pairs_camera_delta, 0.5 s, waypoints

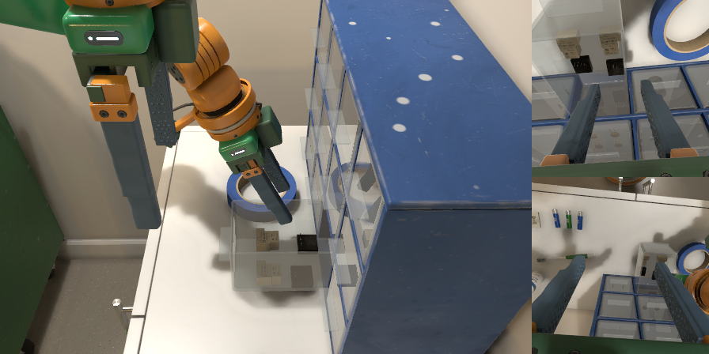R -84 -7 337, -2 72 70, -2 -70 72, 80. L 21 29 575, 40 65 64, -2 -70 72, 46. Camera 526, 2 -72 -70

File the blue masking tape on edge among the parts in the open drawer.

R: position x=+0 y=-1 z=+1 rotation rx=+0.0 ry=+0.1 rz=-0.1 | L: position x=-32 y=-45 z=+12 rotation rx=-2.2 ry=+18.7 rz=-4.2
